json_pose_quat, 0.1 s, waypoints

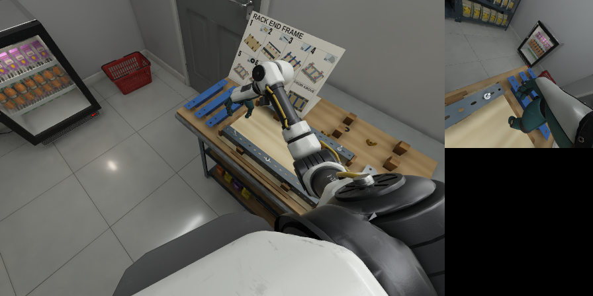R 509 -327 114, -1 1 -100, 68 73 0, 47, tips 15 16 124, 23 78 125, 6 78 126, -10 40 66, -21 39 59. Base. Head -26 57. Camera 55 -35 709, 48 -23 -84, -44 -90 0
{"arm": {"position": [0.509, -0.327, 0.114], "rotation": [0.003, -0.365, -0.931, -0.001], "gripper": 0.047, "thumb": [0.015, 0.016, 0.124], "index": [0.023, 0.078, 0.125], "middle": [0.006, 0.078, 0.126], "ring": [-0.010, 0.040, 0.066], "little": [-0.021, 0.039, 0.059]}, "base": [0.000, 0.000, 0.000], "head": [-0.451, 1.001]}

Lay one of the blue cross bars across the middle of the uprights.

{"arm": {"position": [0.579, -0.332, 0.102], "rotation": [0.001, -0.521, -0.853, 0.002], "index": [0.023, 0.079, 0.125], "middle": [0.006, 0.079, 0.126]}, "head": [-0.451, 0.997]}
